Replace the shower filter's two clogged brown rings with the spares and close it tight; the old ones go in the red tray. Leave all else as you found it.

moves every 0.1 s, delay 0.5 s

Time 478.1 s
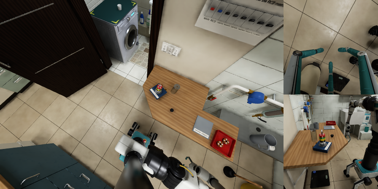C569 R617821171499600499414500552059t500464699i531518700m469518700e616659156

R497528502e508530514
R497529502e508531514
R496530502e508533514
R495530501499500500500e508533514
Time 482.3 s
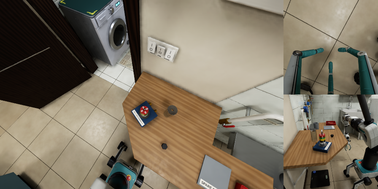C569 R575804093494599488414501552059t500464699i531518700m469518700e591643109

R496500504
R496504512502500500500
R496511526504501500500
R496519542507501499500
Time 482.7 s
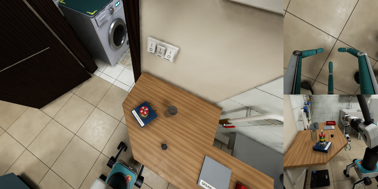C569 R574803093495599489414501552059t500464699i531518700m469518700e590642108

R495526561511502499500
R494532579514502499500
R493535596517503499500
R493536612519504499500e494550508
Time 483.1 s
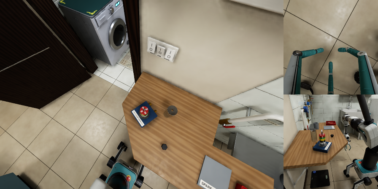C569 R574804094495599490414501552059t500464699i531518700m469518700e590643109

R491534626521507499500e491555509
R491529638524509499500e487560511
R491523647525511499500e483564513
R494514654527514499500e479567516
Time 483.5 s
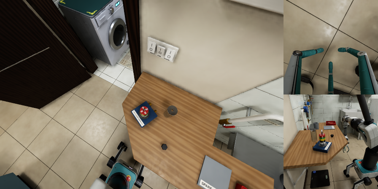C569 R574811110495600500415496553059t500464699i531518700m469518700e590650109

R496505656527517499500e474569519
R501495655527520500500e469570521
R505485649526522501500e464569524
R511478640525524503500e459568525
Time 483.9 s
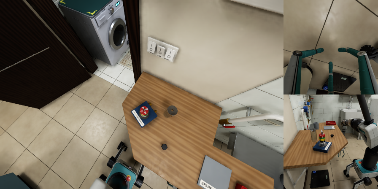C569 R572823148496598521418484556059t500464699i531518700m469518700e588665112

R516474627523527504500e454565527
R521472612521529506500e450563529
R525473595519530507500e446559530
R527477578517531509500e444554531
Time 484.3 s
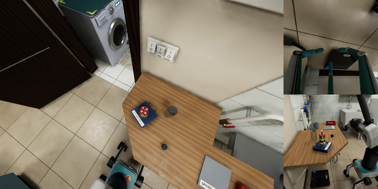C569 R572826199502588548428467561059t500464699i531518700m469518700e582686118

R527483561514531511500e442549532
R526490546512530513500e442543532
R522497532509529514500e443537532
R517504521508528515500e445532531
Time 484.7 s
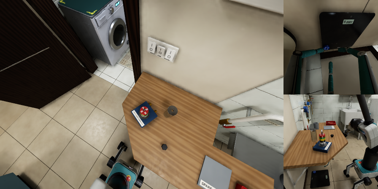C569 R577819242514573567448448568059t500464699i531518700m469518700e570705126

R511510512506526515500e447527530
R505515505504523515500e451522528
R500518500503520515500e455517526
R496518498502518514500e461513524
